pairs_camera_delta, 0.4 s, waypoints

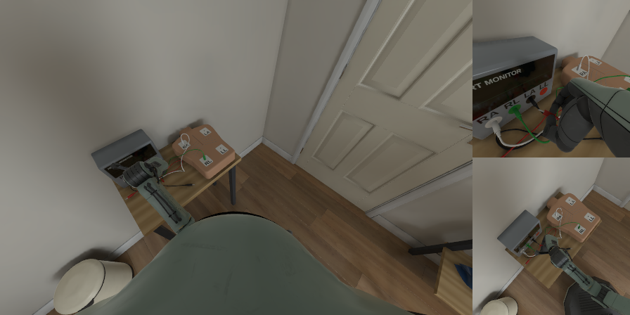R -413 86 774, -45 54 71, 28 -68 68, 0, tips 23 45 128, 25 68 130, 8 54 76, -14 52 67. Base. Camera 749, 0 -60 -80

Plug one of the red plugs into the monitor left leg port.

position x=+7 y=-26 z=+52 rotation rx=-2.8 ry=+12.3 rz=+17.7 thumb thumb_x=+3 thumb_y=+24 thumb_z=-16 index index_x=+5 index_y=-23 index_z=-16 middle middle_x=+0 middle_y=-1 middle_z=+1 ring ring_x=+0 ring_y=-1 ring_z=+0 | base forward=+0 left=+0 turn_left=+0.0
